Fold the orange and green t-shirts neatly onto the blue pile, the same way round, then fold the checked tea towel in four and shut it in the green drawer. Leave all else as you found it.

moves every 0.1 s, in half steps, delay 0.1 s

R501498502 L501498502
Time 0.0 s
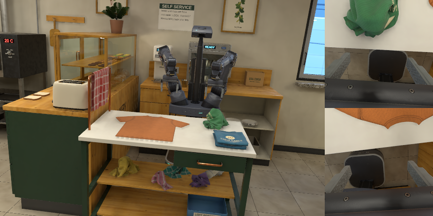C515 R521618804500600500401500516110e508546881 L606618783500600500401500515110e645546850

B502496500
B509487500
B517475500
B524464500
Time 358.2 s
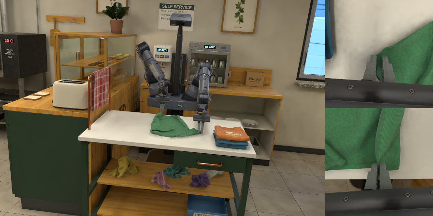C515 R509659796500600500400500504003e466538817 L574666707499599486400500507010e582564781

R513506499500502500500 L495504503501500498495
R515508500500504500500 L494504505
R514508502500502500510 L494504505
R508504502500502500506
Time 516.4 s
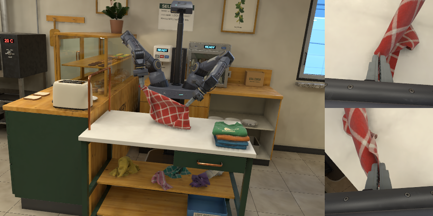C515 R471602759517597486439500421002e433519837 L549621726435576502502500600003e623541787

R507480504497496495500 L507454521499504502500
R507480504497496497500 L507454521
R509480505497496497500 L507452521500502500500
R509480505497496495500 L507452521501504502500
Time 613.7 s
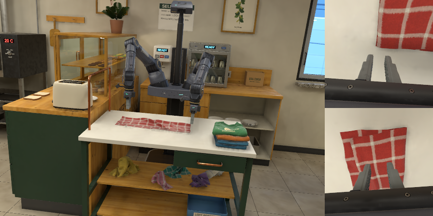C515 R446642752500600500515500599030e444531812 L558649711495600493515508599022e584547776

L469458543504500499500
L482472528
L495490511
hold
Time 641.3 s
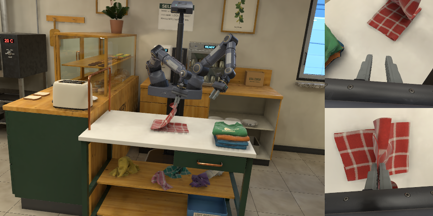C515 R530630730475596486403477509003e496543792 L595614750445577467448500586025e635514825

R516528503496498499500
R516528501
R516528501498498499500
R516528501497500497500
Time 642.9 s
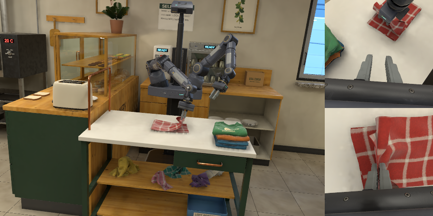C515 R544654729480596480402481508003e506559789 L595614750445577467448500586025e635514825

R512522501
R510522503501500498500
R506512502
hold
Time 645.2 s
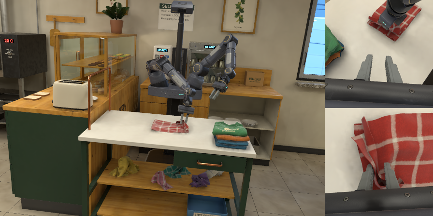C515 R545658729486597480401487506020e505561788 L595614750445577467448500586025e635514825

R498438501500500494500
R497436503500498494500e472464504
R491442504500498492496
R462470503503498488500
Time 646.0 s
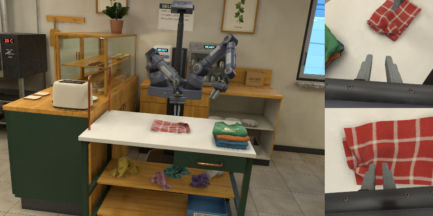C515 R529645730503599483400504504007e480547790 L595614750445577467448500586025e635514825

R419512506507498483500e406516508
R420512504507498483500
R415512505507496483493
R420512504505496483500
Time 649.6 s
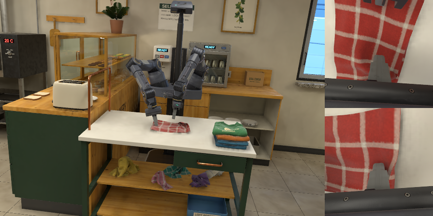C515 R499665731527596494404528502000e450567793 L527652733489599500498500600000e567539782

L502534501
L501534502500500500500
L499536502
L501534502
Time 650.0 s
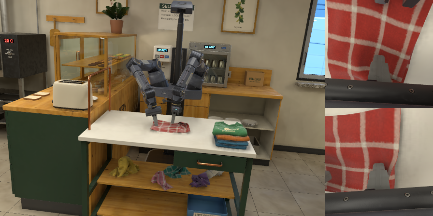C515 R499665731527596494404528502000e450567793 L527660733490599500498500600000e565545780

L510520507
L519504512
L521498512
L521498512
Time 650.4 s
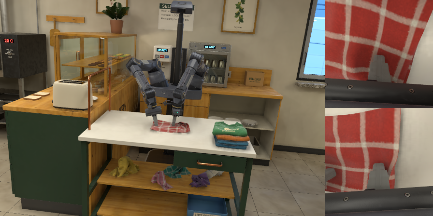C515 R499665731527596494404528502000e450567793 L530664734490599500498500600000e565548778

L521498512
L521498512
L514498510
hold
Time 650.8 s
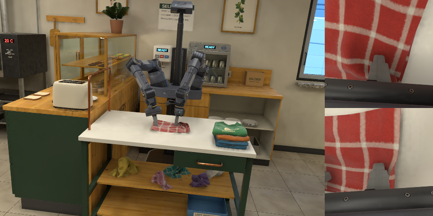C515 R499665731527596494404528502000e450568793 L534664737490599500498500600000e568545779

hold
hold
L509500507
L518500511
L523498513
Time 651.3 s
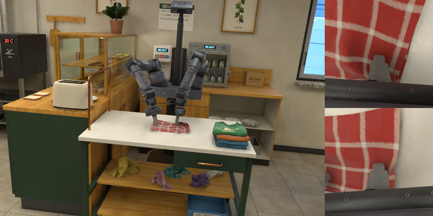C515 R499665731527596494404528502000e450568793 L536664738490599500498500600000e569544779

L521498512
L522498510
L523498513
L521498512
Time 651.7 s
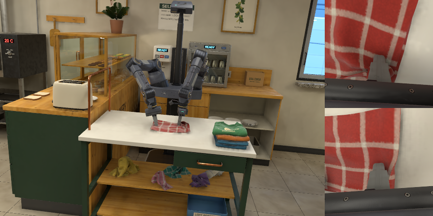C515 R499665731527596494404528502000e450568793 L540664740490599500498500600000e572543779

L519498512
L521498514
L523500515
L523500513
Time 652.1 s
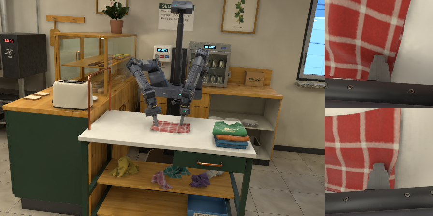C515 R499665731527596494404528502000e450568793 L545664743490599500498500600000e575540779

L523498513
L521498514
L521500514
L523500515
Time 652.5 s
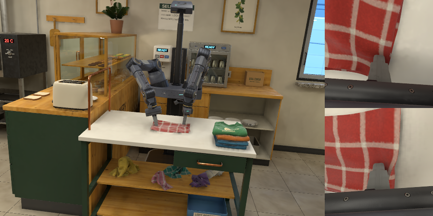C515 R499665731527596494404528502000e450568793 L550664745490599500498500600000e579539780

L523500513
L523500515
L521498514
L521498514
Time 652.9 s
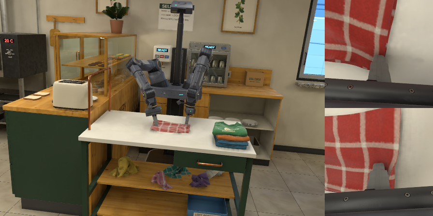C515 R500665731527596494404527502000e450568793 L554664748489599500498500600000e581538780

L523500513
L523500513
L521498512
L523498515
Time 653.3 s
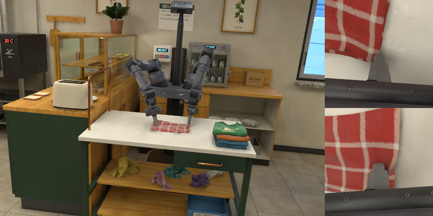C515 R500665731527596494404527502000e450568793 L559664750489599500498500600000e584536781

L521496512500500500510
L519478506499502502500
L515456498499502502520
L514444494499502502500
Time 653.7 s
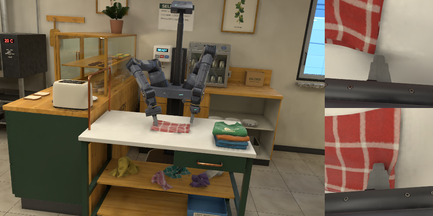C515 R500665731527596494404527502000e450568793 L564661751489599500499500600003e588534782

L514444494501504504520
L515444492
L512450493499502502500
L507468496499502502500
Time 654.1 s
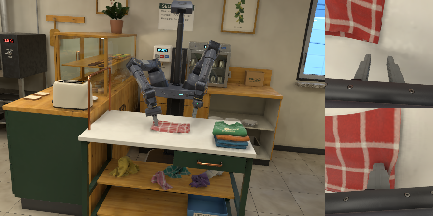C515 R500665731527596494404527502000e450568793 L566649749487599500501500600030e595527787

hold
L499498502
hold
hold
hold
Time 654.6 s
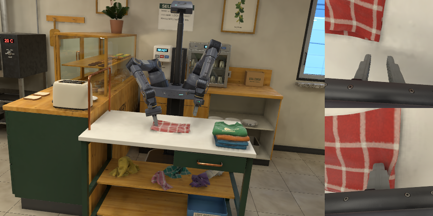C515 R500665731527596494404527502000e450568793 L567647749486599500502500600030e597524789

R499490502499502502510 L515480513499492502500
R498482501500502506508 L529460523499484504500
R498476501500502506500 L535452529498482506500
R498476501500502506504 L535452529500482506500
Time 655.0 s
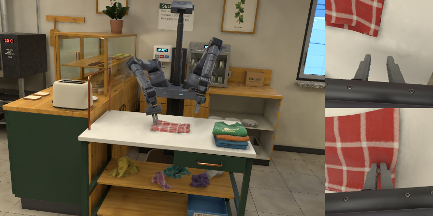C515 R499663731525597494403525503010e450566793 L571641752484599499494500600030e600521793

R498480501500502506500 L534454526500482506500
R498480501500504506514 L534454526500480506500
R495488503500504506500 L532448528498476508500
R493496504502504509516 L527442529497472512500
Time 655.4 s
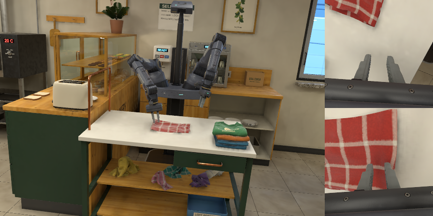C515 R499659731520598494402520506024e452561793 L579631758479598496479500598030e608513804

R493498502502502509500 L527440529497470512500
R491498502502502509515 L527438529495470511500
R489500501502504509500 L525438530495470511500
R491500502502504509500 L525440528497470512500
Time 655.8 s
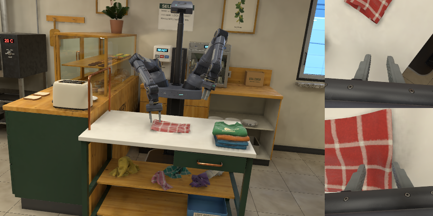C515 R497659732513599495401513509052e456559792 L586616764472595485455501589030e615503825

R495508503 L519452522497474510500
R499518502 L512464518496476507500
R499522502 L508470517494478505500
R499522502 L508470515494478505500
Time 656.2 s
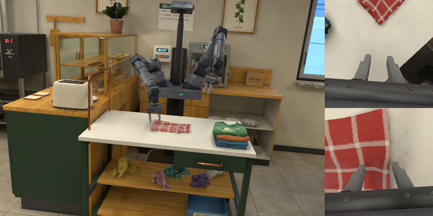C515 R496661732510599496401511510052e457560791 L589608768470593478440500580030e616500836

R499522502 L508468515496478507500
R499520502 L508470515496480505500
R499512502 L505482510497488503500
L501494504
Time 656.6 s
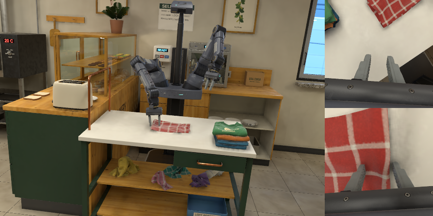C515 R496666732510599496401511510052e458563790 L591602771471591470428500570030e615497847

L499500502500498500500
hold
L499498502
hold
R499500502500500500500
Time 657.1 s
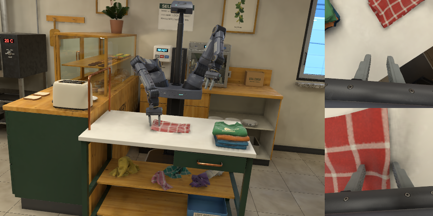C515 R496666732510599496401510510052e458563790 L591602771471591470428500569030e615497848

R499500502500500500495
R502500501
R504500501498500499490
R506502502
R508502500500500500486
R510500501
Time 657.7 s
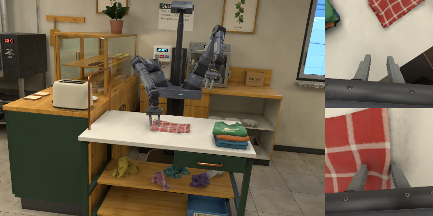C515 R496666732509599495401510510042e458563790 L591602771471591470428500569030e615497848

R510500501499500498494
R508500500499500498500
R508500502501500498495
R510500501
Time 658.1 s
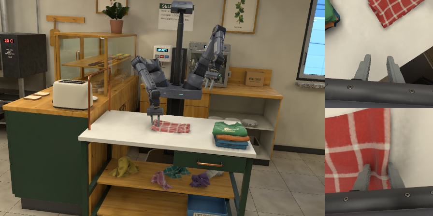C515 R498666732509599496401510510032e459563790 L591602771471591470428500569030e615497848

R508500502498500499495
R506500502
R504500501500500500495
R504502501
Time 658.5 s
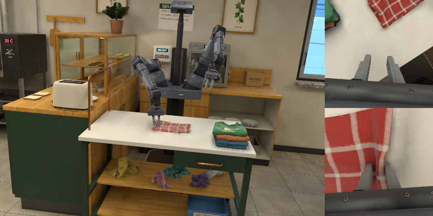C515 R499666731510599495401510510023e460563790 L591602771471591470428500569030e615497848

R506502502500500500494
R506502502
R505504504500500500495
R505502504
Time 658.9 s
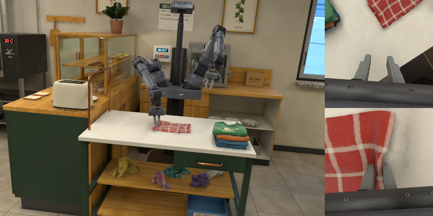C515 R500666731510599495401510510014e461563789 L591602771471591470428500569030e615497848

R505504504500500500493
R506504502
R505506504500500500495
R507506504500500500495
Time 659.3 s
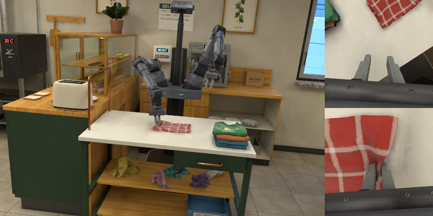C515 R502666731510599495401510510010e462563789 L591602771471591470428500569030e615497848

R505506504502500501495
hold
hold
hold
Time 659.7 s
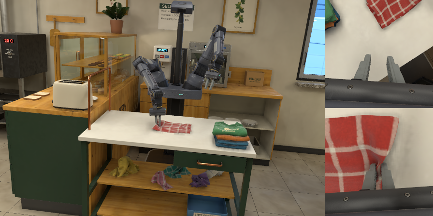C515 R502666731510599496401510510009e462564789 L591602771471591470428500569030e615497848

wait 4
R505490504
R508472502499500502500e501484502
R508462500497500503500e503476503
R506460502e501476504
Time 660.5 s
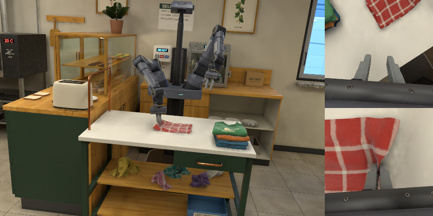C515 R504662731509599495401510510004e463562789 L591602771471591470428500569030e615497848

R506458502499500502500
R506458500499500502500
R506458500499500504500
R508458500
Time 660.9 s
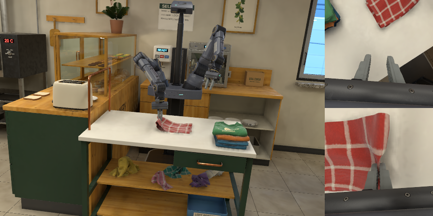C515 R505653731507600494401508510003e463556790 L591602771471591470428500569030e615497848

R514456502499500502500 L500496500500496500500
R520456504499500502500 L498494499498492501500
R523456507499500504500 L498492499498490501500
R523456507 L498492499498490501500
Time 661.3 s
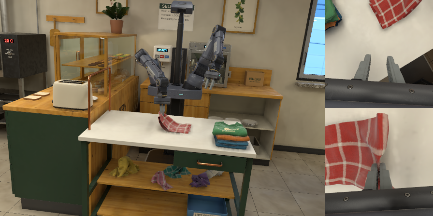C515 R508644731505600494401506510003e465550791 L591601770471590468425500566030e615497849

R524456505499500502500 L498492499498492501500
R522458504499500502500 L498492499500492500500
R522456504497500503500 L500492500500490500500
R523458507 L501492498498490501500
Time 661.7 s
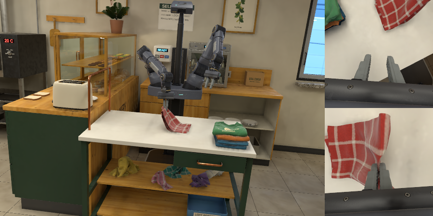C515 R514635731503600493401504510003e469544793 L591600770473590465421500561030e615497850

R523458507499500502500e512486503 L498492499498490501500
R522458504499500502500 L498492499498490501500
R520458504499500504500 L498492499498490501500
R523456507 L498492499498490501500
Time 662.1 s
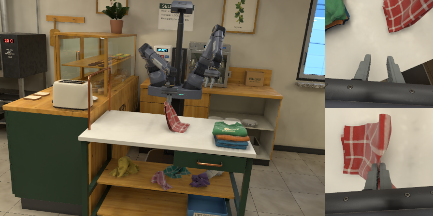C515 R519626732501600492401502510003e472540794 L591598769475589462416500554030e615497852

R523456507499500502500 L498492499498490501500
R519456507499500502500 L499492498498490499500
R506454514498500501500 L496492499500490500500
R491454523496502501500 L494492498499492502500
